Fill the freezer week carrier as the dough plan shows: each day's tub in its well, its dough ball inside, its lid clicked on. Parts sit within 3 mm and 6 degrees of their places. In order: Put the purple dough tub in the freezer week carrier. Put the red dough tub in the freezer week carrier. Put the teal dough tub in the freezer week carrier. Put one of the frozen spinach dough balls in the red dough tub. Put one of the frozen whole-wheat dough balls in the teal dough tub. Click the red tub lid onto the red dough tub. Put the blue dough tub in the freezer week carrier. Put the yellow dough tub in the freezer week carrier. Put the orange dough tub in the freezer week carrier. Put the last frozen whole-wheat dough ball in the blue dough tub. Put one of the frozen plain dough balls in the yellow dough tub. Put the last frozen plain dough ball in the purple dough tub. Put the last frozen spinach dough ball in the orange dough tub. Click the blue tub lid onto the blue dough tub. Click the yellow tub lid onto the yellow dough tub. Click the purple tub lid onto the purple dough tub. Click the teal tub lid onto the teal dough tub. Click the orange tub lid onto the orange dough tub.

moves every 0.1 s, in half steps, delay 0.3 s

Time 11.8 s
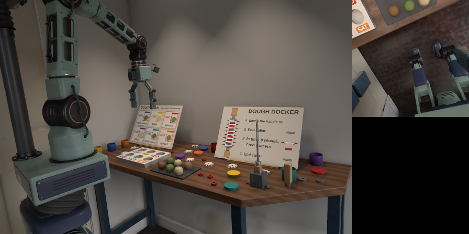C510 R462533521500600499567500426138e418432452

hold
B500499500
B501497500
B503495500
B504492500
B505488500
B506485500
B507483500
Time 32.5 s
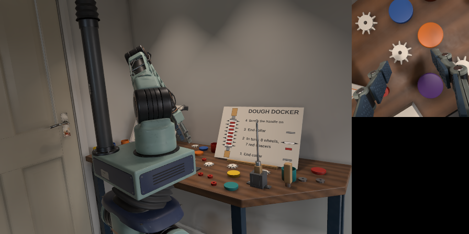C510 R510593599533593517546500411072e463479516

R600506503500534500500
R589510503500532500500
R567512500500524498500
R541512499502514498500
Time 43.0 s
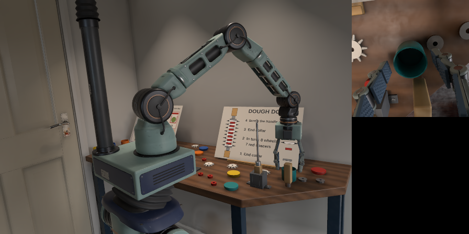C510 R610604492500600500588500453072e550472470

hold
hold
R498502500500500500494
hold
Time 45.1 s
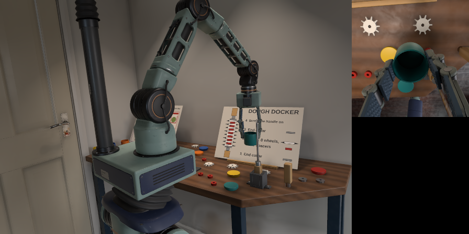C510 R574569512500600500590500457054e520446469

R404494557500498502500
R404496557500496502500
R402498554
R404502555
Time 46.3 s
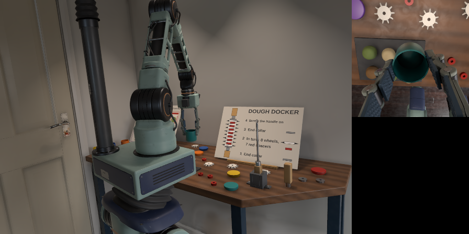C510 R511570547500600499593499462054e495443481

R408520554502496500500
R406522553
R404522553
R404522555502498502500
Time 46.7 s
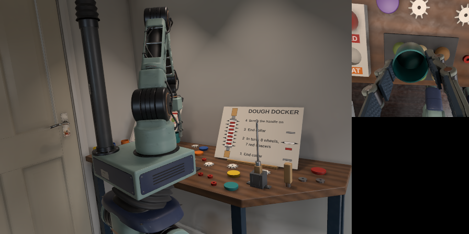C510 R488575560501600500593499464054e487449493

R406520553502496502500
R406522553
R406522553502498500500
R406522553502496500500
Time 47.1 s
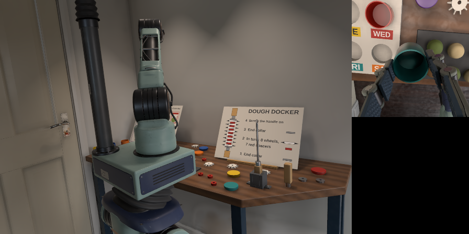C510 R470579570500600499594500466054e480455500

R411524550
R420524546502498500500
R439522534
R462518522
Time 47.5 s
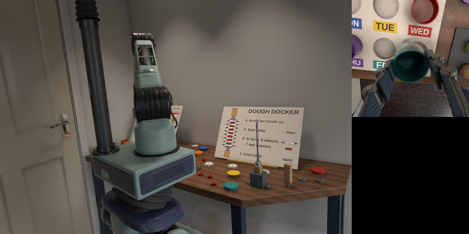C510 R449584582500600499595500468054e470466509

R483510511
hold
hold
hold
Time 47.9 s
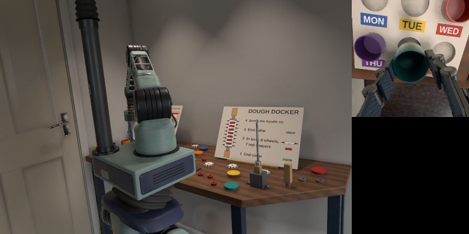C510 R438588589501600500595499469054e462477515

R500516500
R500532500
R500542500
R500542500
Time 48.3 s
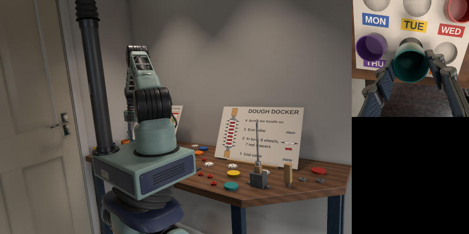C510 R437589589500600501595500469054e462477515

R500536500
R500528500
R500524500
R500520500
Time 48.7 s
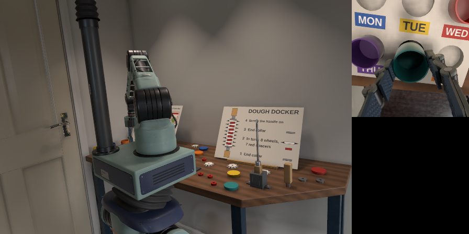C510 R437598589500600500595500469054e462481517

R500518500
R500512500500500500513
R500506500
hold
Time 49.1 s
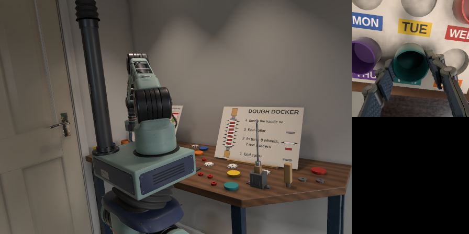C510 R437603588500600500595500469054e461485519

hold
hold
hold
R500486500
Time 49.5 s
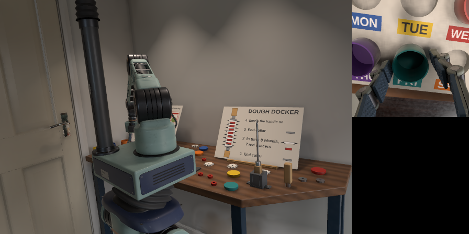C510 R437604588500600500595500469067e461485519

R502470498500498500489
R511454488500496500500
R524448473500494500500
R542462450500490500500
R558482431498488500500
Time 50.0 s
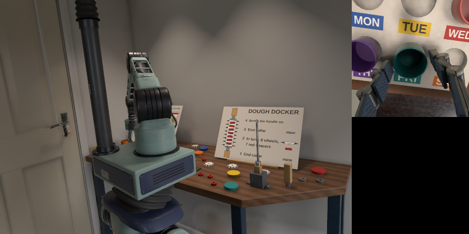C510 R438600588500600500595500470062e461483518

R566496422498488500500
R566502422498488500500
R564504424498488500500
R566504422498488500500
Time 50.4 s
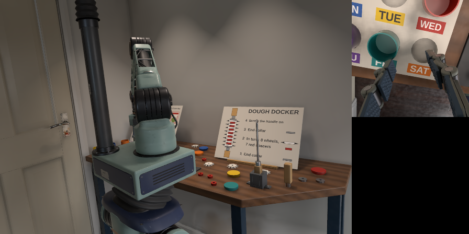C510 R448593576500600501597500477056e467470511

R566504422498488500500
R566506424498488500500
R566506422498488500500
R566506424498488500500
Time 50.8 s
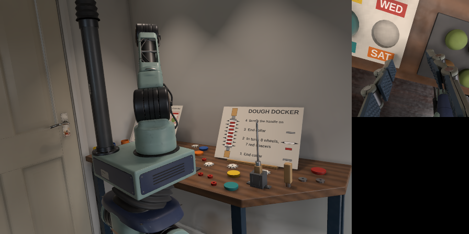C510 R463594559500600501599500486056e476459503

R561508429498490498500
R553512438498490498500
R538512455498492500500
R524512473
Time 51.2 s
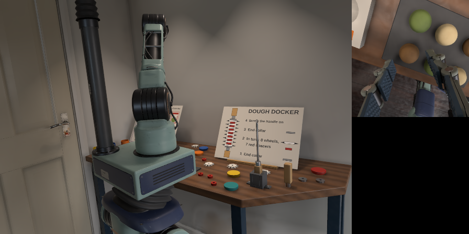C510 R477595543500600501600501495056e484452496

R511508486
hold
hold
hold
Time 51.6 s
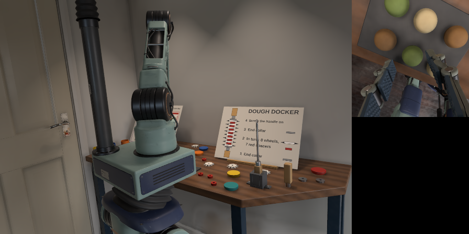C510 R484598534500600500600500499056e489450493

R500512498
R501526496
R501538496500498500500
R500544498
R500538500
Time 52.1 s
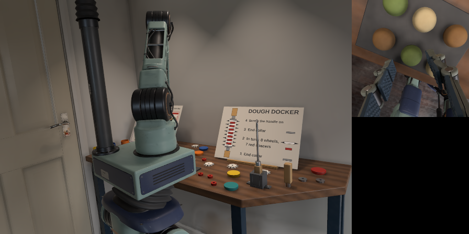C510 R484599534500600500600500499056e489450494

R500528500500500500484
R500516500
R500510500
hold
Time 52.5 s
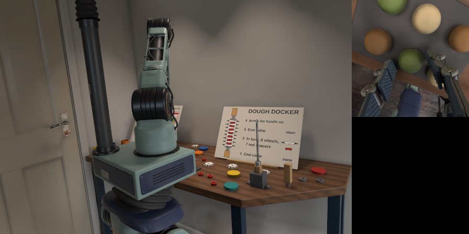C510 R485607533500600500600500500056e489456500

hold
hold
hold
hold
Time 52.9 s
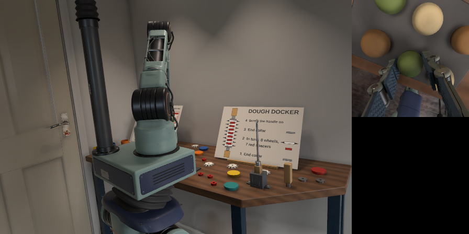C510 R485609533500600500600500500041e489457502

hold
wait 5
R500486500
R500468502
R498442510
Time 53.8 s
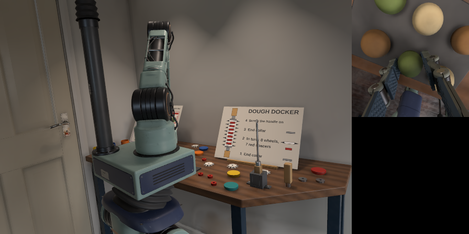C510 R485610533500600500600500500040e489457502

R492424525
R486428552
R481442580500498500500
R477464597
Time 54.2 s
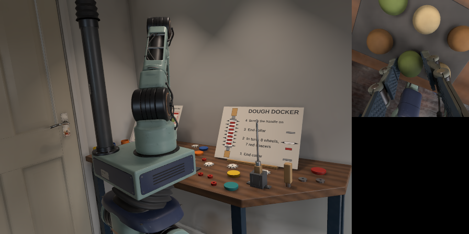C510 R484603534500600500600500500040e489453497

R473480603
R473492607500498500500
R473496605
R473498605
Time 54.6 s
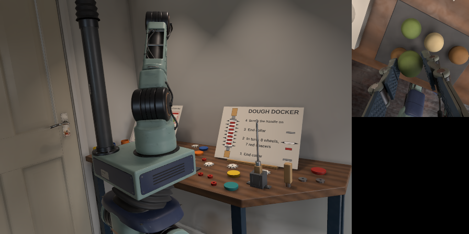C510 R480589552500600500600500501040e487453498

R475500605
R476504599502498500500
R478508589
R484510566
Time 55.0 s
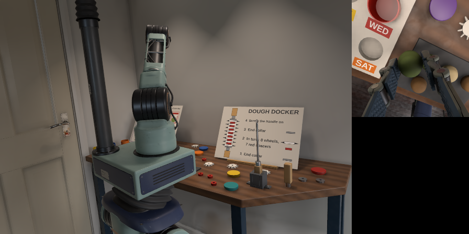C510 R474588573500600499600500502040e485462507

R491512541
R496506520
hold
hold
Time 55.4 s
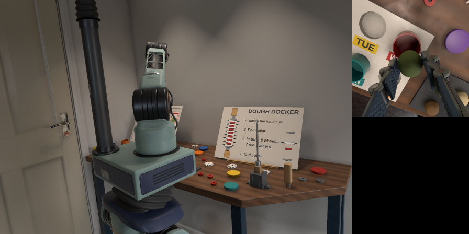C510 R469590592500600499600500503040e482476517

hold
R500508500502498500500
R500518500
R500526500500500500500
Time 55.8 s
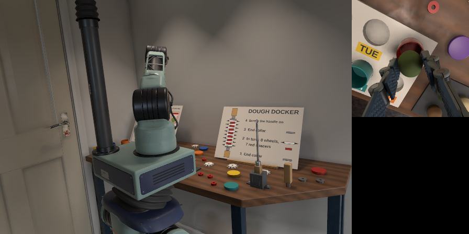C510 R469591594500600500600500503040e482479518

R500526500
R500520500
R500512500
R500508500
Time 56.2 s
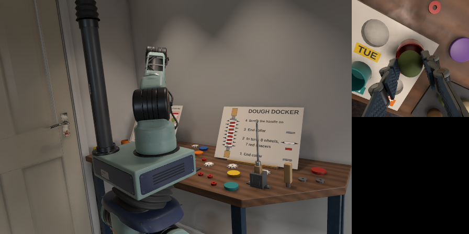C510 R469595594500600500600500503040e482481519

R500504500500500500526
R500502500
hold
hold
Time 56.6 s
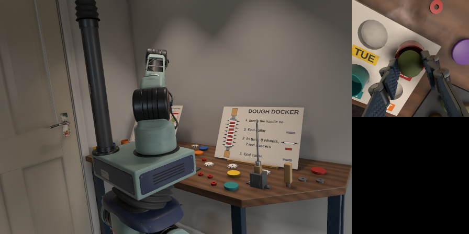C510 R469597594500600500600500503040e482482520

hold
hold
hold
hold
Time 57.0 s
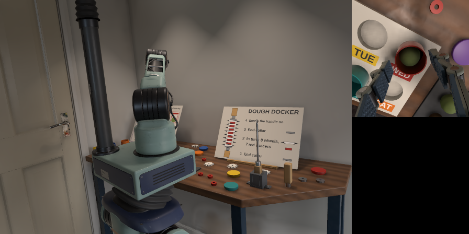C510 R469598594500600500600500503066e482482520

R498500500500500500460
R496500499500500500460
R496500499500500500460
R498502500500500500460
R500510500500500500469
R500518500
